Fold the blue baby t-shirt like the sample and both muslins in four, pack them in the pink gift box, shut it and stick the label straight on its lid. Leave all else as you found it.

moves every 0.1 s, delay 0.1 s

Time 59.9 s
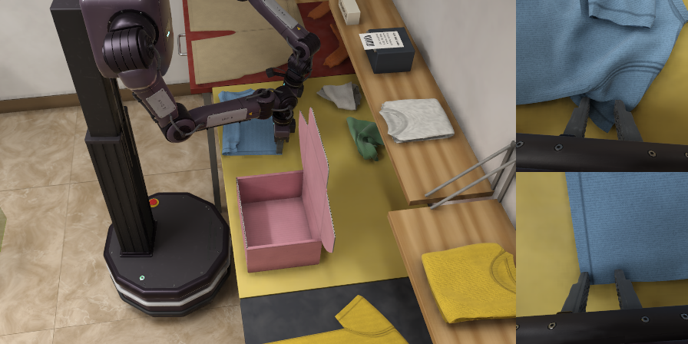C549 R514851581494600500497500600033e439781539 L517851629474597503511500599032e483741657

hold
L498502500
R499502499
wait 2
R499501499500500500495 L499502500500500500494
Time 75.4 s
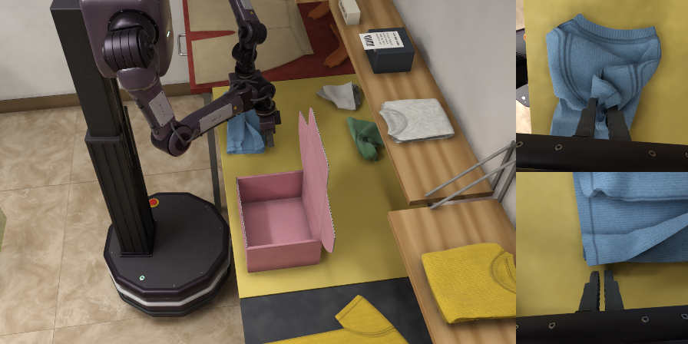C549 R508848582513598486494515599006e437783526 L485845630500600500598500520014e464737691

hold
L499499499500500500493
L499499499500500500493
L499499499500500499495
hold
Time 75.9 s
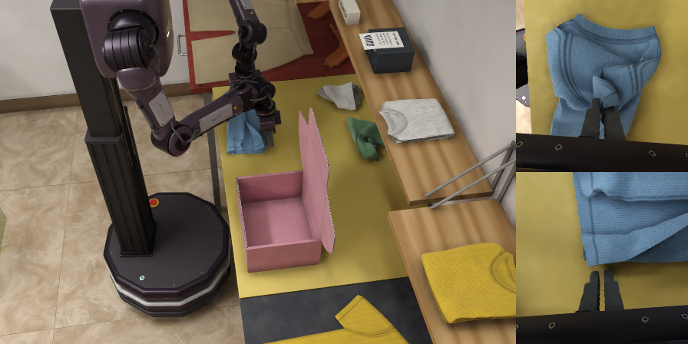C549 R508848582513598486494515599006e437783526 L485845630500600500598500520005e464737691

hold
hold
hold
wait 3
R495499499 L496497499500500499500
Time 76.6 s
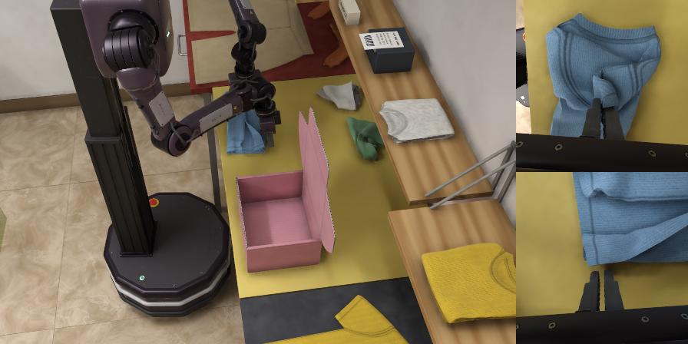C549 R508848582513598486494515599006e437783526 L485845630501600500598499520004e464737691

R490499498 L493495499500499497500
R488498498 L492495500500499496500
R488498498 L492496500500500495500
R489499498 L492497499500500495500
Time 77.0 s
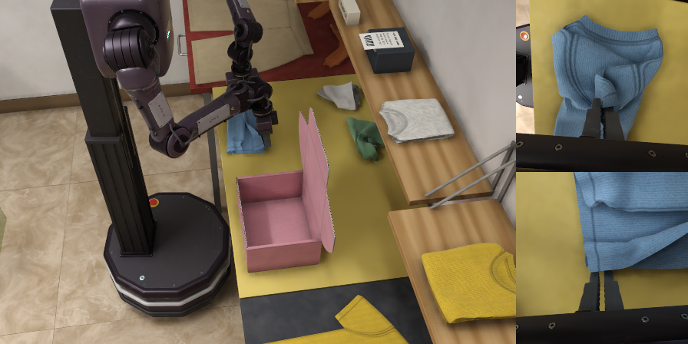C549 R504847581513598486494515599006e435783524 L483844630504600500598496521004e462736693

R489500497 L492498500500500496500
R489500498 L491499500500500496500
R489500498 L490501500500500495500
R489499498 L489502500500500495500
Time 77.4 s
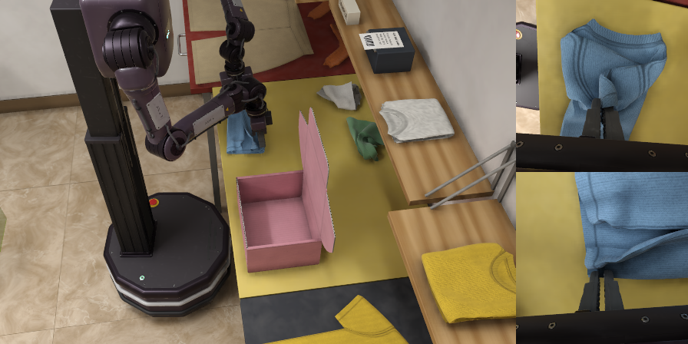C549 R500847581513598486494515599006e433784522 L480843631511599500597489521004e459736695

R488499498 L489502500500500495500
R488500498 L490502500500500495500
R490500498 L491502500500500496514
R491500498 L494501500500500497505
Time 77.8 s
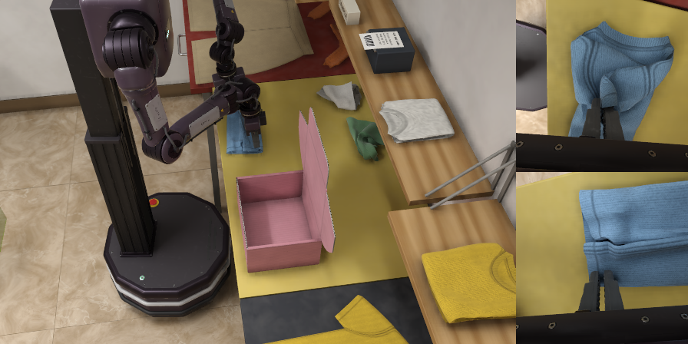C549 R495847580513598486494515599006e431784519 L476844631518598500596482521004e455737698

R490500498 L494501499500500499511
R490500498 L494501498
R491501498 L495500498500500500518
R491501498 L495500499
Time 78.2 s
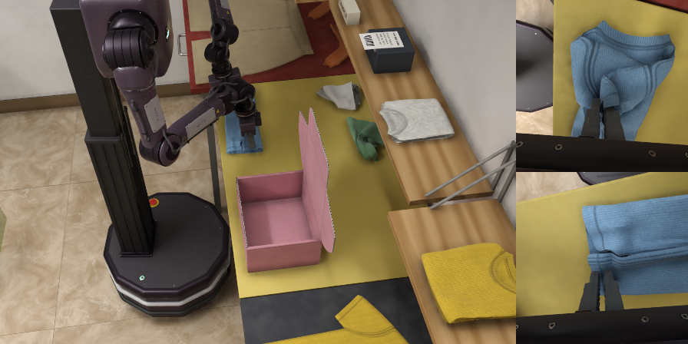C549 R491848580513598486494515599006e430784516 L473845631520598500596480521007e453737698

R491500499 L494500500
R491500499 L492500499
R491500498 L489500498
R490500497 L486500497
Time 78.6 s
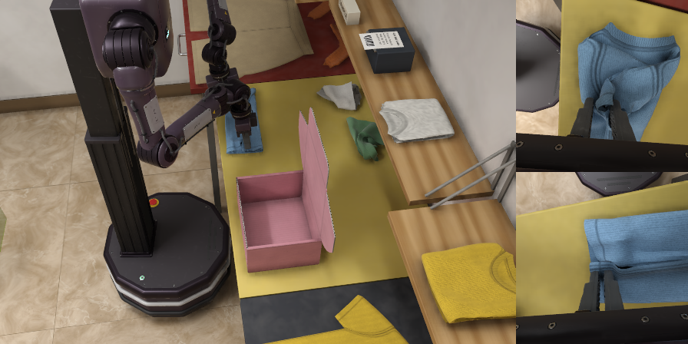C549 R488848579513598486495515599006e429784515 L471845631520598500596480521022e452737699

R490499498 L484500497e499500500
R491498499 L484500498e499500500
R492499498 L485499498
R492499498 L488499498
